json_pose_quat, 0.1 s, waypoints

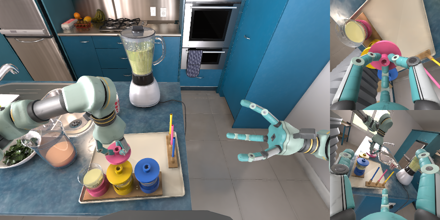R 392 -210 293, 21 98 0, 98 -21 0, 142, tips 0 -82 146, 71 41 147, -71 41 146. L 409 161 180, 1 0 -100, 100 -1 1, 18, tips 0 16 145, 15 -9 146, -15 -8 145. Base. Head 0 43. Camera 109 -1 643, 73 0 -68, 0 -100 0
{"right": {"position": [0.392, -0.210, 0.293], "rotation": [0.446, -0.547, -0.445, -0.551], "gripper": 0.142, "thumb": [0.000, -0.082, 0.146], "index": [0.071, 0.041, 0.147], "middle": [-0.071, 0.041, 0.146]}, "left": {"position": [0.409, 0.161, 0.180], "rotation": [0.004, 0.710, 0.704, 0.002], "gripper": 0.018, "thumb": [0.000, 0.016, 0.145], "index": [0.015, -0.009, 0.146], "middle": [-0.015, -0.008, 0.145]}, "base": [0.000, 0.000, 0.000], "head": [0.001, 0.750]}

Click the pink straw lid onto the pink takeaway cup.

{"right": {"position": [0.392, -0.211, 0.292], "rotation": [0.447, -0.550, -0.442, -0.550], "thumb": [0.000, -0.081, 0.147]}, "left": {"position": [0.356, 0.247, 0.176], "rotation": [0.002, 0.710, 0.705, 0.000], "gripper": 0.003, "thumb": [0.000, -0.007, 0.131], "index": [-0.015, 0.009, 0.123], "middle": [0.015, 0.006, 0.124]}, "head": [0.007, 0.749]}
